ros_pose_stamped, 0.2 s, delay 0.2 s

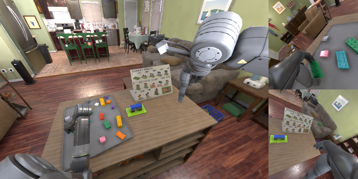R 436 7 427, 0 0 -100, 100 0 0, 96, tips 15 -12 123, 21 106 124, 4 106 125, -13 107 122, -28 104 102. L 251 539 64, 0 0 -100, 43 -90 0, 59, tips 15 -10 125, 24 -84 126, 6 -84 125, -10 -40 63, -21 -39 57. Base. Camera 71 40 661, 73 35 -59, 43 -90 0
right_pose: {position: {x: 0.4360, y: 0.0073, z: 0.4273}, orientation: {x: 0.707, y: 0.707, z: -0.001, w: 0.000}}
right_gripper: {position: 0.0960}
right_thumb: {thumb_x: 0.0149, thumb_y: -0.0120, thumb_z: 0.1231}
right_index: {index_x: 0.0211, index_y: 0.1056, index_z: 0.1242}
right_middle: {middle_x: 0.0039, middle_y: 0.1063, middle_z: 0.1253}
right_ring: {ring_x: -0.0125, ring_y: 0.1067, ring_z: 0.1216}
right_little: {little_x: -0.0282, little_y: 0.1043, little_z: 0.1022}
left_pose: {position: {x: 0.2507, y: 0.5391, z: 0.0641}, orientation: {x: 0.976, y: 0.218, z: -0.002, w: 0.000}}
left_gripper: {position: 0.0587}
left_thumb: {thumb_x: 0.0152, thumb_y: -0.0100, thumb_z: 0.1246}
left_index: {index_x: 0.0236, index_y: -0.0837, index_z: 0.1257}
left_middle: {middle_x: 0.0063, middle_y: -0.0838, middle_z: 0.1253}
left_ring: {ring_x: -0.0100, ring_y: -0.0400, ring_z: 0.0628}
left_little: {little_x: -0.0208, little_y: -0.0392, little_z: 0.0567}
base: {forward: 0.0000, left: 0.0000, turn_left: 0.000}

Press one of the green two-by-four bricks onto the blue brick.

right_pose: {position: {x: 0.4369, y: 0.0069, z: 0.4269}, orientation: {x: 0.707, y: 0.707, z: -0.002, w: 0.000}}
left_pose: {position: {x: 0.3371, y: 0.4764, z: 0.0805}, orientation: {x: 0.997, y: 0.079, z: -0.004, w: 0.000}}
left_gripper: {position: 0.0437}
left_thumb: {thumb_x: 0.0162, thumb_y: -0.0278, thumb_z: 0.1224}
left_index: {index_x: 0.0226, index_y: -0.0738, index_z: 0.1245}
left_middle: {middle_x: 0.0065, middle_y: -0.0741, middle_z: 0.1231}
left_ring: {ring_x: -0.0100, ring_y: -0.0405, ring_z: 0.0588}
left_little: {little_x: -0.0209, little_y: -0.0400, little_z: 0.0530}
base: {forward: -0.0001, left: 0.0002, turn_left: 0.000}
